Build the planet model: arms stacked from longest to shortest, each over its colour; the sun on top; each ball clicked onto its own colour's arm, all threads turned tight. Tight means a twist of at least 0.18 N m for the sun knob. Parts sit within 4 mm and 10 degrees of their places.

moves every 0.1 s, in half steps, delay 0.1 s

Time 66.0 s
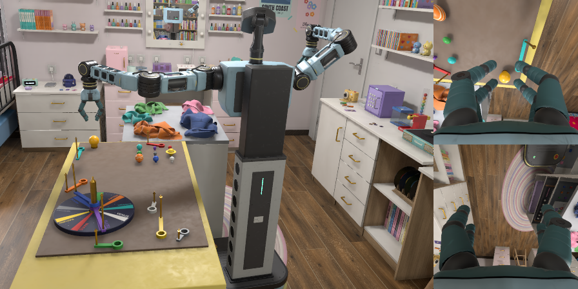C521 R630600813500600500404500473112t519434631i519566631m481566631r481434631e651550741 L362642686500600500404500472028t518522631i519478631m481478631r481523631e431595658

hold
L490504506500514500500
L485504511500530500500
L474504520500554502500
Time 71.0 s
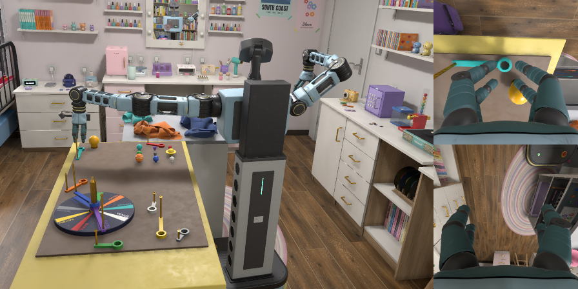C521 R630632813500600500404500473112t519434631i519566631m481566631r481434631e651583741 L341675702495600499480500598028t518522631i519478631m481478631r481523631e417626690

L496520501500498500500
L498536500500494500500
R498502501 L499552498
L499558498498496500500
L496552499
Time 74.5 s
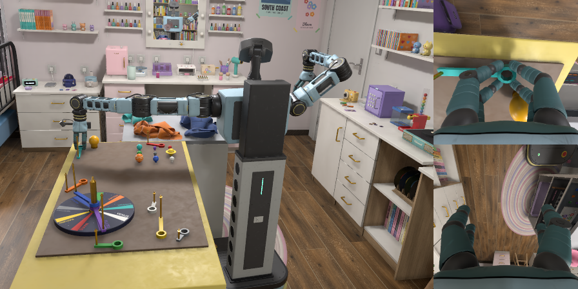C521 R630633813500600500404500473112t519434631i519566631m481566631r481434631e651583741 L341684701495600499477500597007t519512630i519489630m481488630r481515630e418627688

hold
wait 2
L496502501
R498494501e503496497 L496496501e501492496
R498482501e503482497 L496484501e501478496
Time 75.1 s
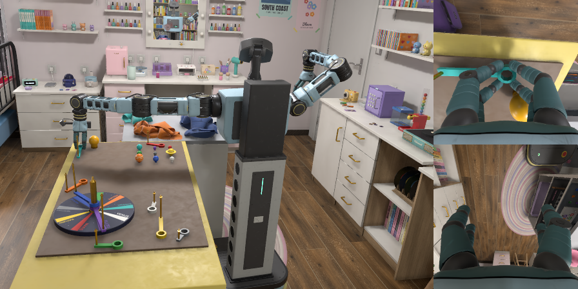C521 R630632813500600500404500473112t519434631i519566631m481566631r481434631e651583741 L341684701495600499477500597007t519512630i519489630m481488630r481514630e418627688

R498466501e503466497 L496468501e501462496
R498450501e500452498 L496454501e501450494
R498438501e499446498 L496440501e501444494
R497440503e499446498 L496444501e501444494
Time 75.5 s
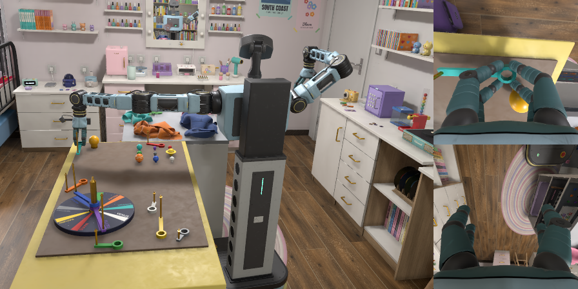C521 R630625813500600500404500473112t519434631i519566631m481566631r481434631e651575741 L341677701495600499477500597007t519512630i519489630m481488630r481514630e417620689

R497444503e500448498 L496446501e501446494
R497450503e503450497 L496452501e501448494
R498452501e503452497 L495454503e501448494
R498454501e503452497 L496456501e501448494
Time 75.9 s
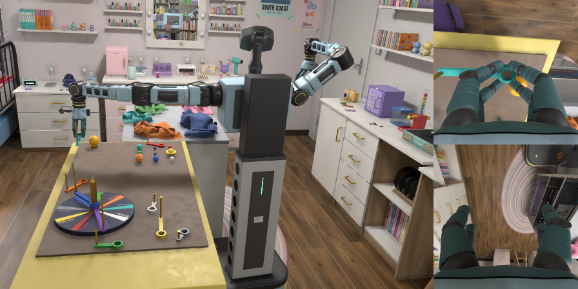C521 R630615814500600500404500473112t519434631i519566631m481566631r481434631e651566741 L341666701495600499477500597007t519512630i519489630m481488630r481514630e417610689

R498452501e503452497 L496456501e501448494
R498452501e503450497 L496456501i501510496m501508497r501492498e501448494
R496452501e503450497 L496454501e501448494
R496454501e503452497 L495456503e502448492
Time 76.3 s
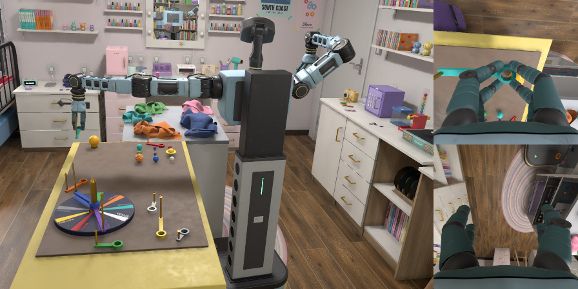C521 R630606813500600500404500473112t519434631i519566631m481566631r481434631e651557741 L341658701495600499477500597007t519512630i519489630m481488630r481515630e417601689

R497462503e505454497 L496464501e502450492
R497476503e505466497 L496478501e501462494
Li501510496m501508497r501492497
hold
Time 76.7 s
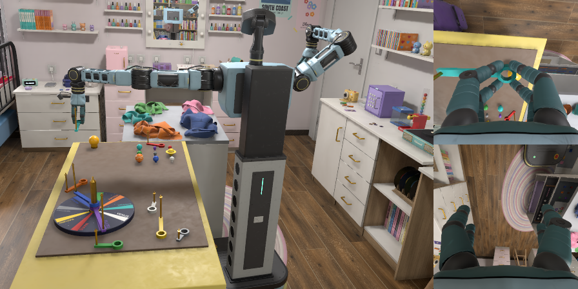C521 R630600813500600500404500473112t519434631i519566631m481566631r481434631e651550741 L341651701495600499477500597007t519512630i519489630m481488630r481515631e417595689

hold
L495490503
L496474501i501510496m501508497r501492497
L496454501i501510496m501508497r501492497
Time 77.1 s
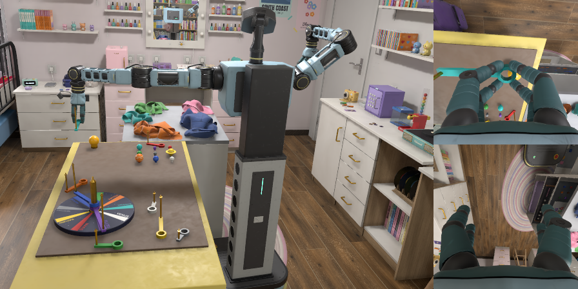C521 R630600814500600500404500473112t519434631i519566631m481566631r481434631e651550741 L341650702495600499477500597007t519512630i519489630m481488630r481515631e418594688

L496442501i501510496m501508497r501492497
L495446503i501510496m501508497r501492497
L495458503i501510496m501508497r501492497
L495476503i501510496m501508497r501492497
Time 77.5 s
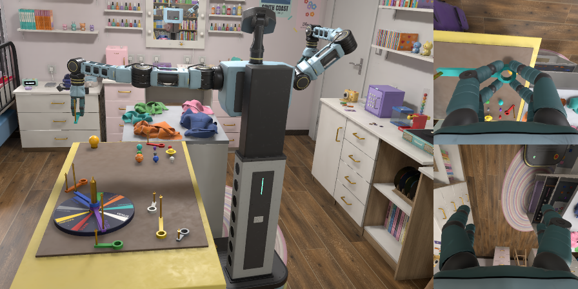C521 R630600813500600500404500473112t519434631i519566631m481566631r481434631e651550741 L341640701495600499477500597007t519512630i519489630m481488630r481514631e417592689

Li501510496m501508497r501492497
Li501510496m501508497r501492497
L496504501i501510496m501508497r501492497
Li501510496m502508497r502492497
Li502510496m502508497r502492497
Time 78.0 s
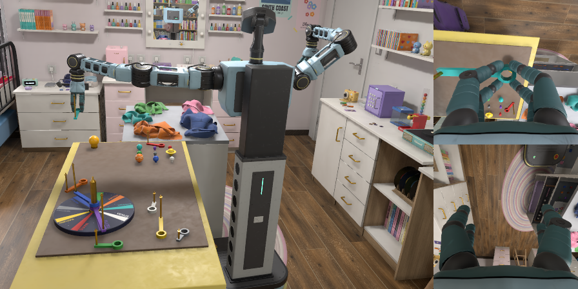C521 R630600814500600500404500473112t519434631i519566631m481566631r481434631e651550741 L341638701495600499477500597007t519512630i519489630m481488630r481514631e417592689

Li502510496m502508497r502492497 B500500501
Li502510496m502508497r502492497 B498501508
Li502510496m502508497r502492497 B495502521
Li502510496m502508497r502492497 B491503537
L492504498500500498500i502510496m502508497r502492497 B488504551
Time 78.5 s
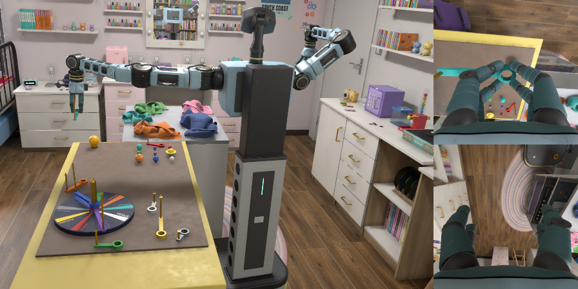C521 R625600816500600500405500469112t519434631i519566631m481566631r481434631e648550745 L341638692495600498473500596007t519512630i519489630m481488630r481514631e418592680

L494504499t499495498i502510496m502508497r502492497 B486505561
Li502510496m502508497r502492497 B484505568
Li502510496m502508497r502492497 B483505572
Li502510496m502508497r502492497 B483505572
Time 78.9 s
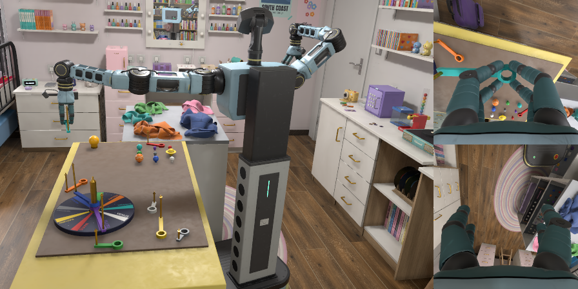C521 R602600820500600500412500452112t519434631i519566631m481566631r481434631e637550758 L345638646496600498456500590007t519512630i519489630m481488630r481514631e423592649

Li502510496m502508497r502492497 B484505568
Li502510496m502508497r502492497 B486505560
Li502510496m502508497r502492497 B489504550
Li502510496m502508497r502492497 B492503537
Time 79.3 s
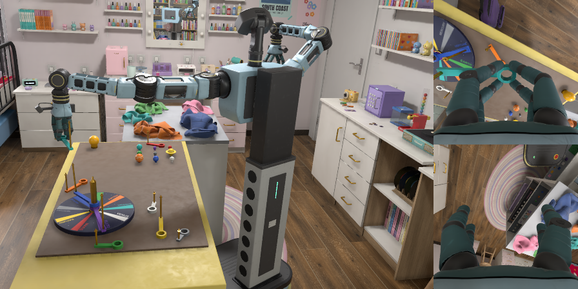C521 R577599822500600500423500436112t519434631i519566631m481566631r481434631e624550767 L359638601497600498439500579007t519512630i519489630m481488630r481514631e434592622

Li502510496m502508497r502492497 B495501522
Li502510496m502508497r502492497 B497501510
Li502510496m502508497r502492497 B498502512
Li502510496m502508497r502492497 B496505525
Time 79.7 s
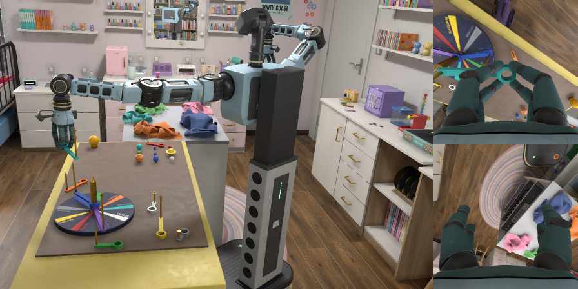C521 R569600822500600500427500432112t519434631i519566631m481566631r481434631e620550769 L365638589497600497435500576007t519512630i519489630m481488630r481514631e438592614

Li502510496m502508497r502492497 B493508541
Li502510496m502508497r502492497 B490510554
Li502510496m502508497r502492497 B489511564
Li502510496m502508497r502492497 B488512570
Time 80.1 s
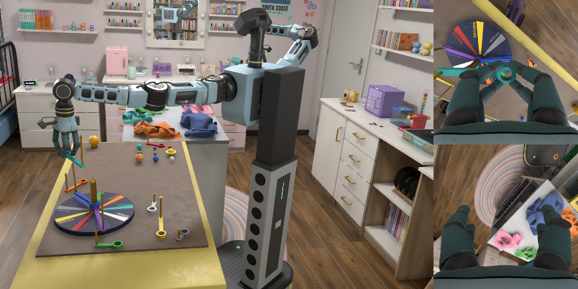C521 R550600819500600500437500423112t519434631i519566631m481566631r481434631e606550774 L379638560497600497425500566007t519512630i519489630m481488630r481514631e450592593

Li502510496m502508497r502492497 B487513572
Li502510496m502508497r502492497 B487513570
Li502510496m502508497r502492497 B488512565
Li502510496m502508497r502492497 B490510556
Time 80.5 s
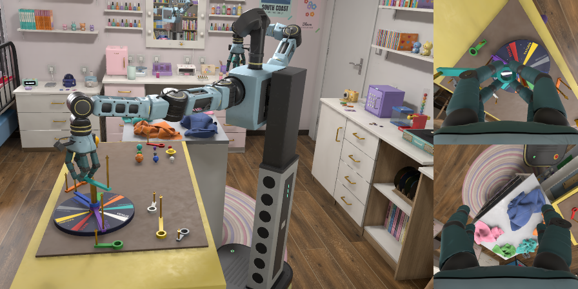C521 R522600808500600500454500411112t519434631i519566631m481566631r481434631e586550776 L408638520498600496413500549007t519512630i519489630m481488630r481514631e470592566

Li502510496m502508497r502492497 B493508545
Li502510496m502508497r502492497 B495505531
Li502510496m502508497r502492497 B497502516
Li502510496m502508497r502492497
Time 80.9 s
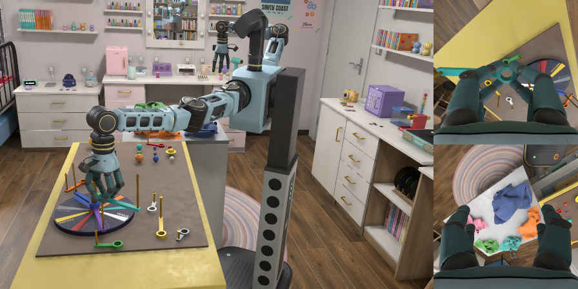C521 R506600799500600500465500406112t519434631i519566631m481566631r481434631e577551776 L427639498499600496408500538007t519512630i519489630m481488630r481514631e484592554

Li502510496m502508497r502492497
Li502510496m502508497r502492497
Li502510496m502508497r502492497
Li502510496m502508497r502492497
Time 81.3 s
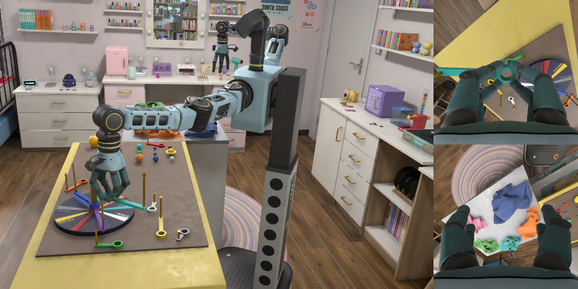C521 R506600800500600500466500406112t519434631i519566631m481566631r481434631e577551776 L428638499498600496408500538007t519512630i519489630m481488630r481514631e484592555

Li502510496m502508497r502492497
Li502510496m502508497r502492497
Li502510496m502508497r502492497
Li502510496m502508497r502492497
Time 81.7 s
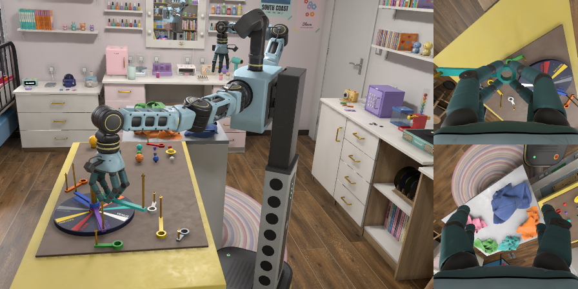C521 R507600800500600500466500406112t519434631i519566631m481566631r481434631e578551776 L428638499498600496408500538007t519512630i519489630m481488630r481514631e484592555

Li502510496m502508497r502492497
Li502510496m502508497r502492497
Li502510496m502508497r502492497
L496500517500496500500i502510496m502508497r502492497
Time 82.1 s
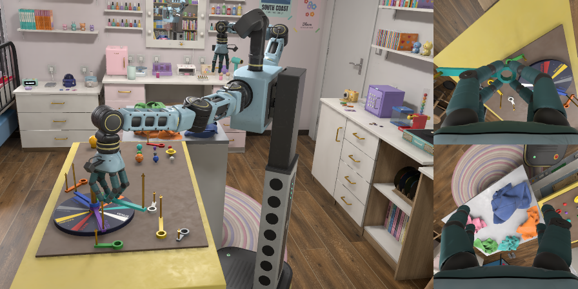C521 R506600799500600500466500406112t519434631i519566631m481566631r481434631e578551776 L428638499498600496408500538007t519512630i519489630m481488630r481514631e484592555

L487502534500490500500i502510496m502508497r502492497
L474506561500480500500i502510496m502508497r502492497
L463512586500472500500i502510496m502508497r503492497
L452514607500466500500i502510496m503508497r503492497
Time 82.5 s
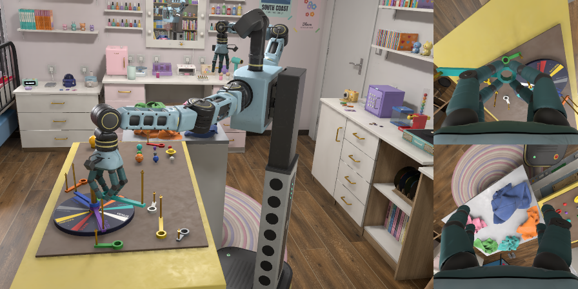C521 R507600799500600500466500406112t519434631i519566631m481566631r481434631e577551776 L424639507499600495404500529007t519512630i519489630m481488630r481514631e488592553

L444516622502460499500i502510495m503508496r503492497
L440516629502458499500i503510495m503508496r503492497
L437516632502456500500i503510496m503508497r503492497
L437516631500456500500i503509496m503508497r503492497
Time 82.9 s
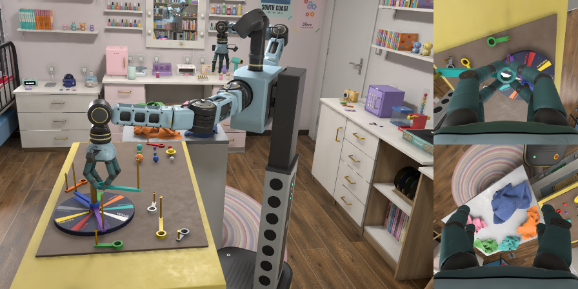C521 R506600800500600500466500406112t519434631i519566631m481566631r481434631e577551776 L415642528500600495400500505007t519512630i519489630m481488630r481514631e487593553

L437516631502456500500i503509496m503508497r503492497
L439516623502460500500i503510496m503508497r503492497
L443518616502462500500i503510496m503508497r503492497
L456518592500470500500i503510496m503508497r503492497
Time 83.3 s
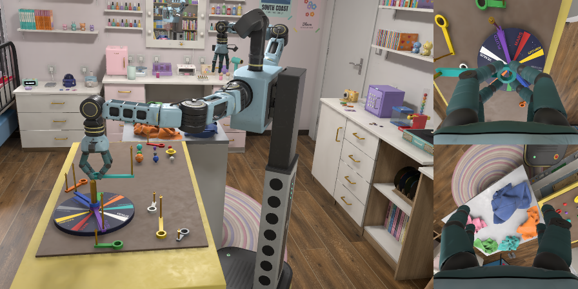C521 R506600800500600500466500406112t519434631i519566631m481566631r481434631e578551776 L404645549501600495402500479007t519512630i519489630m481488630r481514631e479594557

L468514568500478500500i503510496m503508497r503492497
L481510541500488500500i503510496m503508497r503492497
L490504522502494500500i503510496m503508497r503492497
Li503510496m503508497r503492497
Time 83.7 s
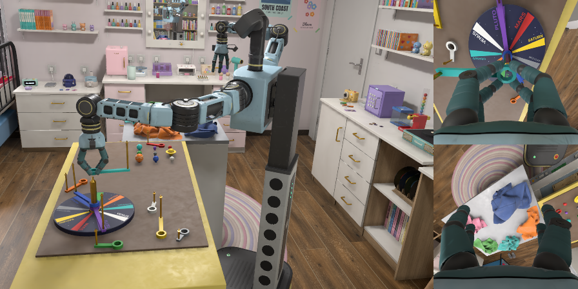C521 R506600800500600500466500406112t519434631i519566631m481566631r481434631e578551775 L400647558502600496405500469007t519512630i519489630m481488630r481514631e475595560

Li503510496m503508497r503492497
Li503510496m503508497r503492497
Li503510496m503508497r503492497
Li503510496m503508497r503492497
Li503510496m503508497r503492497
L499502504i503509496m503508497r503492497
Li503509496m503508497r503492497
Li503510496m503508497r503492497
Li503510496m503508497r503492497
Li503509496m503508497r503492497
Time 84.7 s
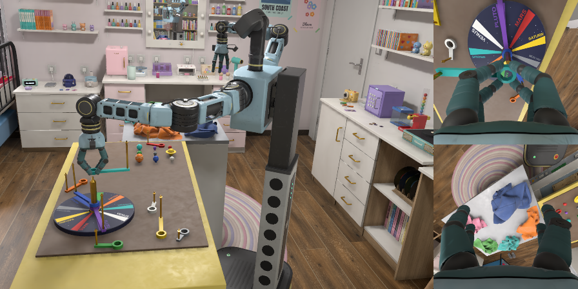C521 R506600800500600500466500406112t519434631i519566631m481566631r481434631e578551776 L400647559501600496405500469007t519512630i519489630m481488630r481514631e475595560

L500500502i503509496m503508497r503492497
Li503509496m503508497r503492497
Li503510496m503508497r503492497
L500498506i503510496m503508497r503492497
L502496509i503509496m503508497r503492497
Li503509496m503508497r503492497
Li503509496m503508497r503492497
Li503509496m503508497r503492497
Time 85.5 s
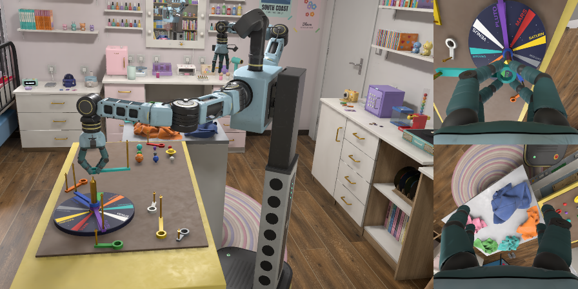C521 R507600800500600500466500406112t519434631i519566631m481566631r481434631e578551776 L400646559501600496405500469007t519512630i519489630m481488630r481514631e475595560

Li503509496m503508497r503492497
Li503509496m503508497r503492497
L498506501i503509496m503508497r503492497
L495520497498498500500i503509496m503508497r503492497
L493538494i503509496m503508497r503492497
L495558497i503509496m503508497r503492497
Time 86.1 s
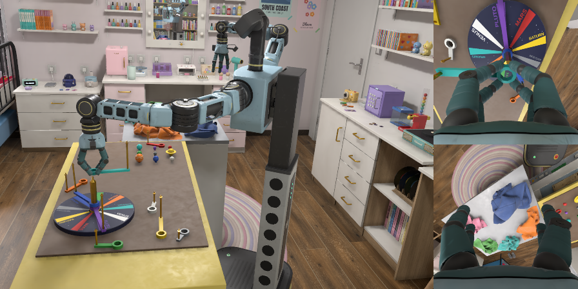C521 R507600800500600500466500406112t519434631i519566631m481566631r481434631e578551776 L400649558502600496405500468007t519512630i519489630m481488630r481514631e475596560

L496570501500498500500i503509496m503508497r503492497
L500578502i503509496m503508497r503492497
L500578502i503509496m503508497r503492497
L499574504i503509496m503508497r503492497
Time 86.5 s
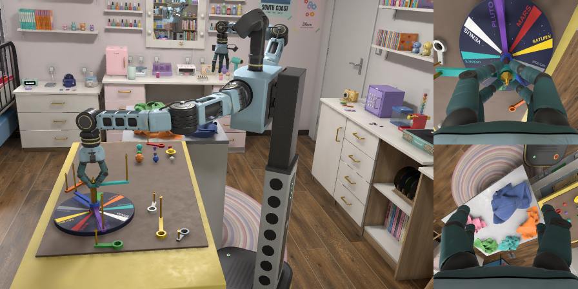C521 R506600799500600500466500406112t519434631i519566631m481566631r481434631e578551776 L399662558502600496405500468007t519512630i519489630m481488630r481514631e474598561

L499564504i503509496m503508497r503491497
L499550504i503509496m503508497r503492497
L499536504i503509496m503508497r503492497
Li503509496m503508497r503492497
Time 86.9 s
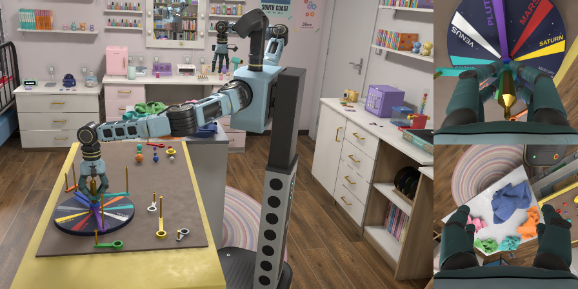C521 R506600799500600500466500406112t519434631i519566631m481566631r481434631e578551776 L399672558502600496405500468007t519512630i519489630m481488630r481514630e473601562

Li503509496m503508497r503492497
Li503509496m503508497r503492497
Li503509496m503508497r503492497
Li503509496m503508497r503492497
Lt500497499i502506498m502505498r502495498
Lt500499500i500501500m500501500r500499500
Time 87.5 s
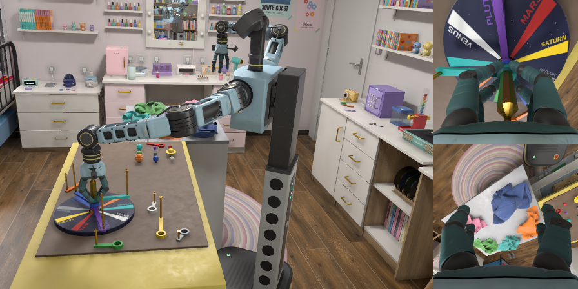C521 R506600799500600500466500406112t519434631i519566631m481566631r481434631e578551776 L399673558502600496405500468007t519512630i519489630m481487630r481514630e473601562

Lt500502500i500498500m500498500r500502500
Lt500504500i500496500m500496500r500504500
Lt500507500i500492500m500493500r500507500
Lt500508500i500491500m500493500r500508500
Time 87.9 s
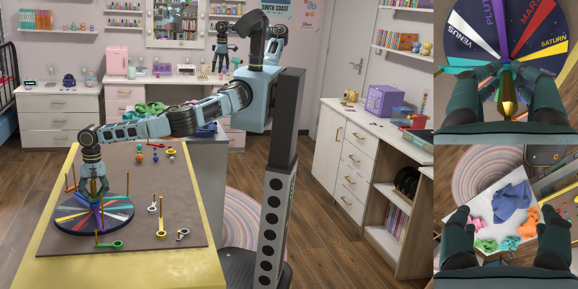C521 R507600800500600500466500406112t519434631i519566631m481566631r481434631e578551776 L399673558501600496405500468016t519517630i519485631m481484630r481518631e473601562

Lt500507500r500505500
Lt500503500r500501500
Lt500500501m500499501
Lm500499501
hold
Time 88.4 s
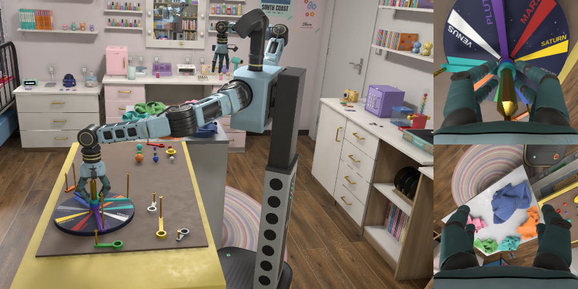C521 R507600800500600500466500406112t519434631i519566631m481566631r481434631e578551776 L399673558502600496405500468028t519522631i519478631m481478631r481522631e473601562

hold
L500494502
L500474502
L500446502
L501412504
